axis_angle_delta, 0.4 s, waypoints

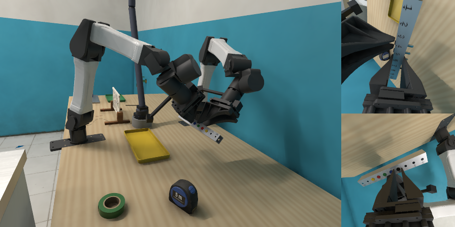R 339 32 152, -5 79 -61, -96 12 24, 17. L 367 65 146, 8 -66 -75, -5 74 -67, 25. Camera 828 -361 384, -80 51 -33, 51 85 8

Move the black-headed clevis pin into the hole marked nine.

right position: 0.0 0.2 -0.2; rotation: 0.23 -0.95 0.23 0.1; gripper: 1.4
left position: 0.0 0.0 0.0; gripper: 1.5
